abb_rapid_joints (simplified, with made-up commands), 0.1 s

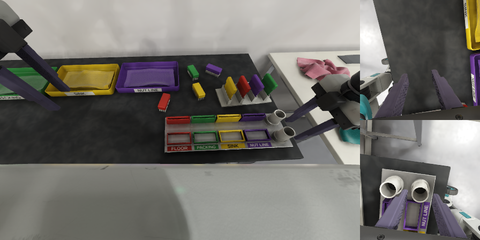R joints 90 90 -87 127 92 -92 -54, 322 -382 94, 0 0 -100, -100 -4 0, 53. L joints 106 70 -78 121 109 -110 -35, 347 311 221, 0 0 -100, 100 1 0, 50. Torso joints 363. Base. Head 0 60. Camera 137 0 465, 50 0 -87, 0 -100 0
T_ROB_R: MoveAbsJ [89.9,89.5,-86.6,127.2,92.2,-92.4,-54.4], v10, fine, tool0;
T_ROB_R: g_MoveTo 52.8;
T_ROB_L: MoveAbsJ [105.6,70.4,-78.4,120.8,108.6,-109.5,-35.1], v10, fine, tool0;
T_ROB_L: g_MoveTo 49.7;
Set_torso [362.9];
Set_base [0.0,0.0,0.0];
Set_head [0.0,59.9];

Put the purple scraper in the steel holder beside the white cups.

T_ROB_R: MoveAbsJ [92.6,87.4,-82.8,125.2,96.3,-98.0,-52.3], v300, fine, tool0;
T_ROB_L: MoveAbsJ [105.6,70.4,-78.4,120.7,108.6,-109.5,-35.1], v10, fine, tool0;
